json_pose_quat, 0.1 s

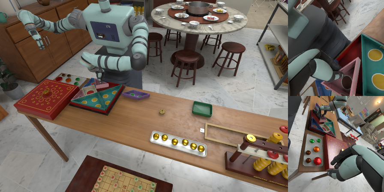R 298 -404 221, -1 0 -100, 63 77 -1, 12, tips 13 27 104, 18 52 105, 3 52 105. L 353 51 74, 23 0 -97, 97 1 23, 0, tips 13 -32 105, 18 -43 106, 4 -46 105. Base. Camera 1032 580 727, -68 -23 -70, -31 95 -1
{"right": {"position": [0.298, -0.404, 0.221], "rotation": [0.004, -0.335, -0.942, 0.001], "gripper": 0.012, "thumb": [0.013, 0.027, 0.104], "index": [0.018, 0.052, 0.105], "middle": [0.003, 0.052, 0.105]}, "left": {"position": [0.353, 0.051, 0.074], "rotation": [0.081, 0.700, 0.705, 0.081], "gripper": 0.000, "thumb": [0.013, -0.032, 0.105], "index": [0.018, -0.043, 0.106], "middle": [0.004, -0.046, 0.105]}, "base": [0.000, 0.000, 0.000]}

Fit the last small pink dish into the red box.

{"right": {"rotation": [0.004, -0.336, -0.942, 0.002], "index": [0.018, 0.051, 0.105], "middle": [0.003, 0.051, 0.105]}, "left": {"position": [0.353, 0.051, 0.073], "rotation": [0.075, 0.693, 0.713, 0.081], "thumb": [0.015, -0.041, 0.102], "index": [0.018, -0.041, 0.105], "middle": [0.004, -0.044, 0.104]}}
